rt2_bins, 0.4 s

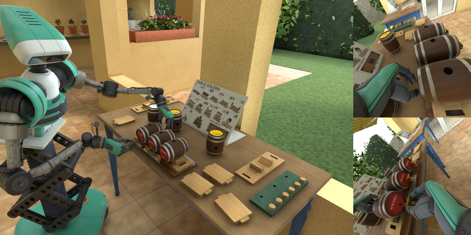R 453 -17 61, 75 63 -19, 59 -77 -22, 4, tips 15 35 124, 24 54 126, 6 55 126, -10 43 56, -22 42 51. L 619 104 68, -22 -16 -96, -79 61 8, 16, tips 16 -31 125, 23 -62 125, 6 -62 125, -10 -40 66, -21 -39 60. Base. Camera 611 -1045 712, 7 89 -44, 100 -6 2

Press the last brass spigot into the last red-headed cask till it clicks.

0 133 133 127 129 128 128 255 128 128 128 128 128 128 128 128 128 128 128 128 128 128 128 128 128 128 128 128 128 212 128 128 128 128 128 128 128 128 128 128 128 128 128 128 128 128 128 128
